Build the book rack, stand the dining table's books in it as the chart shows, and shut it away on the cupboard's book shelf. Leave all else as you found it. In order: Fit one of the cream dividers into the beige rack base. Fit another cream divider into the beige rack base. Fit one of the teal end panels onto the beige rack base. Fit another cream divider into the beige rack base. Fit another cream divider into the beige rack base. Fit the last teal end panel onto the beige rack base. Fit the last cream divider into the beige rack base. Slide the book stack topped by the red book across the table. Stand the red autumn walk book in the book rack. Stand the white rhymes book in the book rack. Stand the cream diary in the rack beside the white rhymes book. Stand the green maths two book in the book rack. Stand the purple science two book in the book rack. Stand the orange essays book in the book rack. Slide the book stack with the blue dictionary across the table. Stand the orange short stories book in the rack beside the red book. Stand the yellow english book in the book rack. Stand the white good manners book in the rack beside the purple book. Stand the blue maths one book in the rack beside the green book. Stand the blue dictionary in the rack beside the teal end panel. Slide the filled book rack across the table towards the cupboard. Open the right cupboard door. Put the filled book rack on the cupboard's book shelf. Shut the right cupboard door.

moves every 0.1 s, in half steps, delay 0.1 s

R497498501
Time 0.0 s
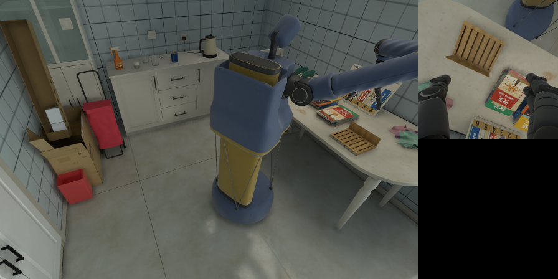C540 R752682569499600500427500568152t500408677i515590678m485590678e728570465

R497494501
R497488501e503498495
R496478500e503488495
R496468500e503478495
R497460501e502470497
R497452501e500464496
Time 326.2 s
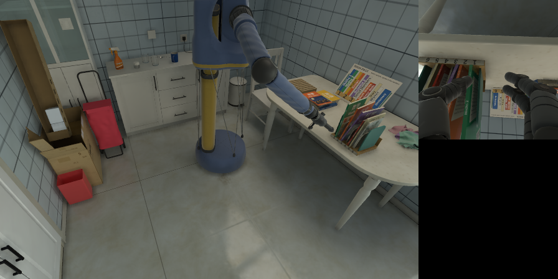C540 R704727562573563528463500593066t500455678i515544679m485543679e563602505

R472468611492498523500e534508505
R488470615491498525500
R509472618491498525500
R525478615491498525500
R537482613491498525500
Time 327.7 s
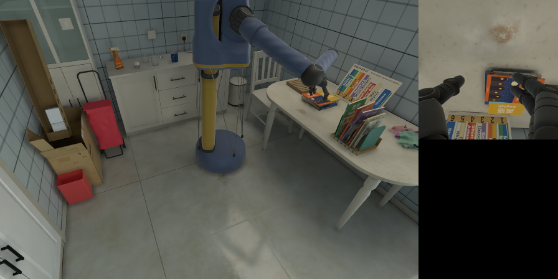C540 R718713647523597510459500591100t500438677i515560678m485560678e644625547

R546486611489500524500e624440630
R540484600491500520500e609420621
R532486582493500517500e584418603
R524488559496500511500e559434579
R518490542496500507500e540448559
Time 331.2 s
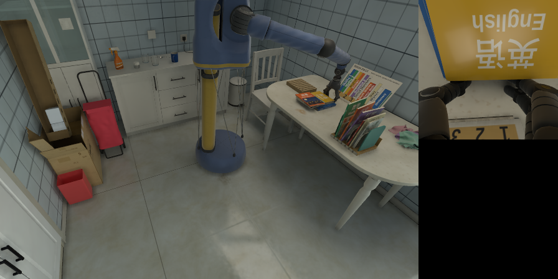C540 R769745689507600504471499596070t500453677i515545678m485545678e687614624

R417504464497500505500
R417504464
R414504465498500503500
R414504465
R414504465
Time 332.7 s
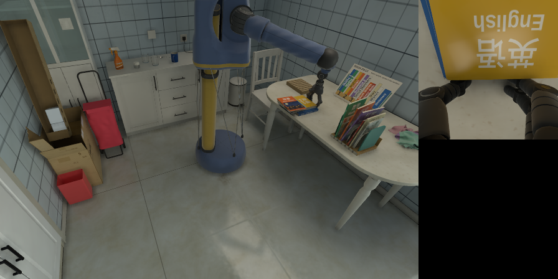C540 R725744669504600503473498596070t500453677i515546679m485545678e672615580

R497390501t500486500i500513500m500513500e506438485
R484396496499496502500t500480500i500521499m500520500
R477426492499484502500t500479500i500525499m500525500
R474460490497470501500t500475500i500521500m500526500
R467484489497462501500t500473499i500521500m500526499
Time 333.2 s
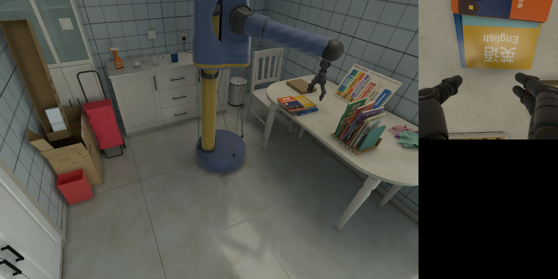C540 R722722667504600503465499594118t500430677i515570679m485570679e672601575

R464486487499462502500t500480498i500518498m500521497
R461488483499462502500t500490498i500515497m500512497
R459490484499462502500t500495498i500509497
R459492484497462501500t500495498
R459492484497464501500t500497498e488484480
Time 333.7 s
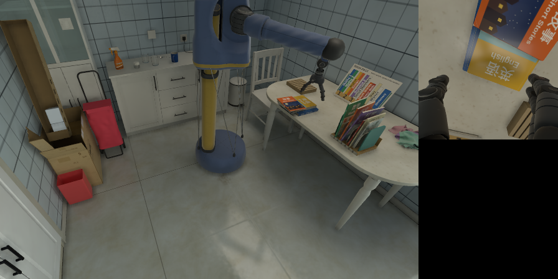C540 R713719663503600503435500576152t500404675i515594676m485595676e669598569

R460490485499462502500t500500499
R460490485499462502500
R459492484499462502500
R459490484497464501500
R459490484497464501500
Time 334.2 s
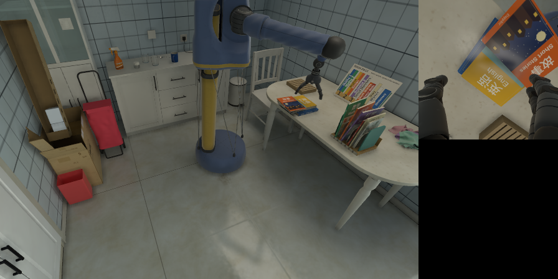C540 R702718658502600502413500549152t500403673i515595676m485595676e665594563

R459490486499462502500
R459490486499462502500e486486480
R459490484499462502500
R459490484499464502500
R459492484499464502500
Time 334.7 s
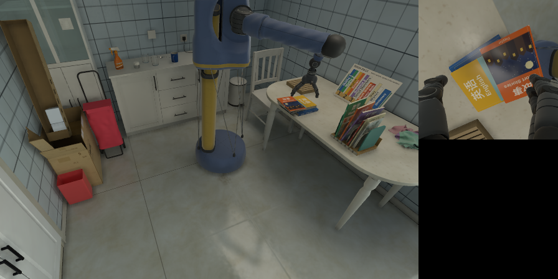C540 R692716653500600502401500516152t500403673i515595675m485595676e662590557

R459490484497462501500
R459490484497462501500
R459490486499462502500
R460492485499464502500e483490481
R465492485497468501500
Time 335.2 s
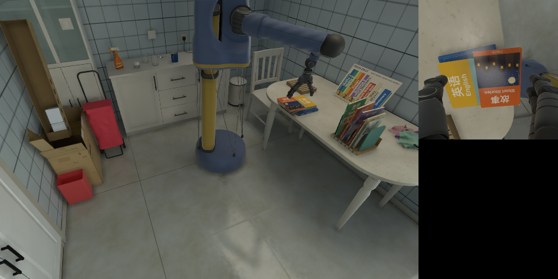C540 R683714649500600501401500485152t500403673i515595675m485595676e658588552

R469492490498474499500
R478494494500482500500
R486496497499488502500
R492496498499492502500
hold
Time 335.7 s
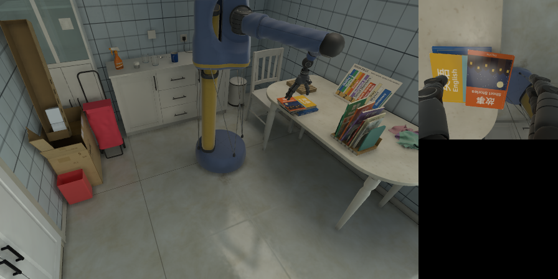C540 R676713645499600500407499464152t500403673i515595675m485595676e655586549

hold
hold
R488532525500504500500
R478566547501506498500
R475580552499508497500e531562543
R481572542499508497500e523552533
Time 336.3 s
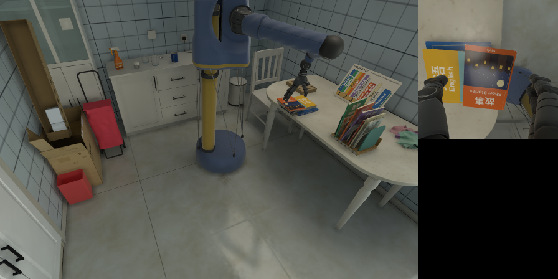C540 R674717648499600500407499464152t500403673i515595675m485595676e658592553

R488560525e512540520
R494544510e499536506
R496522503e495520497
hold
R499496502
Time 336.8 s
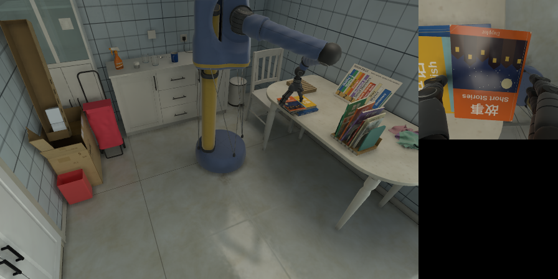C540 R671734655500600500405500468152t500403673i515595675m485595676e662602559

Rt500504503i500495503m500494503
Rt500512503i500487502m500486502
Ri500487502m500486502
Rt500508501i500489500m500488500
Rt500500501m500496500
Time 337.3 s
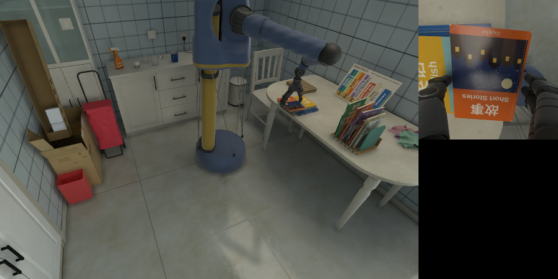C540 R671734655500600500405500468148t500413676i515584678m485582678e662601559

Ri500499500m500501500
Rt500503502i500499501m500499501
Rt500506502i500497501m500496501
R499498502500498500500i500496501
R499498497500490500500t500505501i500495501m500496501
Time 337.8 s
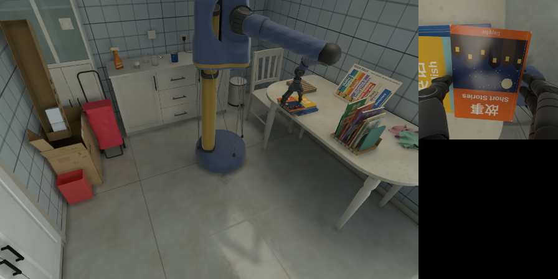C540 R671734655501600500405501468144t500413677i515580678m485580678e661601559

R499496493499482502500t500505501m500496501
R499496490499472502500
R500498488500464500500t500506501i500495501m500495500
R498498487500462500500
R499498486499462502500
